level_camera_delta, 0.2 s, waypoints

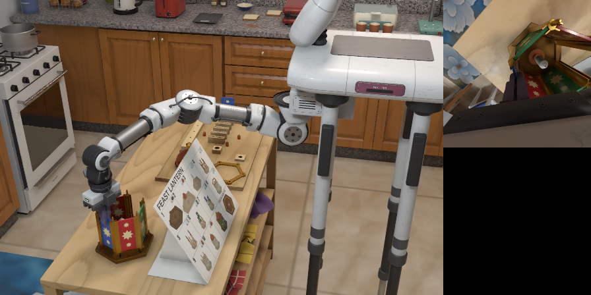R -376 1037 1394, -1 100 1, 62 0 79, 3. Base. Camera 1181, -1 49 87, 100 2 0

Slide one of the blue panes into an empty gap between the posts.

R500504500500500500515 B500500500
